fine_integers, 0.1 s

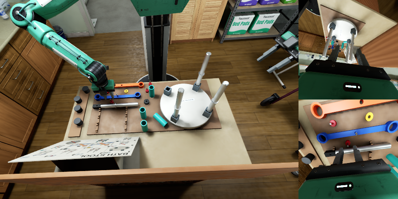R 422 -338 80, 0 1 -100, 3 100 1, 32. L 507 389 315, 9 -64 -77, 99 14 0, 56. Base. Camera 916 -107 766, -54 0 -84, 8 100 -5
42202,-33751,8019,493,31403,101,3215,50658,38893,31487,16745,19188,-6100,5588,0,0,0

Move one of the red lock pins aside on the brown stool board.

42168,-33781,7556,491,31401,96,3215,50684,38895,31464,16742,19186,-6108,5588,7,6,3
